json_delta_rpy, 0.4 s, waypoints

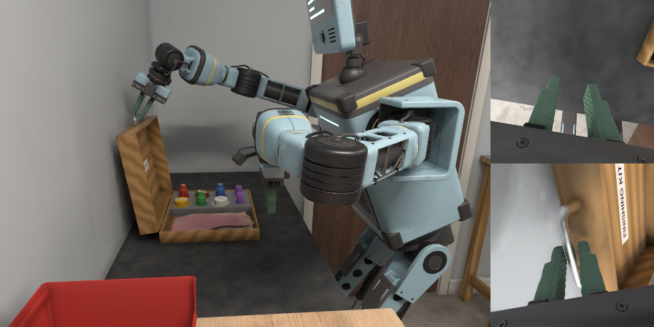R 734 -154 1170, 53 -1 -85, -85 1 -53, 15. L 352 168 978, 0 -1 -100, -2 -100 1, 28. Base. Camera 490 986 1332, -9 -96 -28, -100 9 0

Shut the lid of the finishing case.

{"right": {"position": {"x": 0.2, "y": 0.0, "z": 0.4}, "rotation": {"roll": 0.1, "pitch": 0.0, "yaw": 0.0}, "grip": 0.07}, "left": {"position": {"x": 0.0, "y": -0.1, "z": 0.0}}, "base": {"forward": 0.2, "left": 0.0, "turn_left": 0.0}}
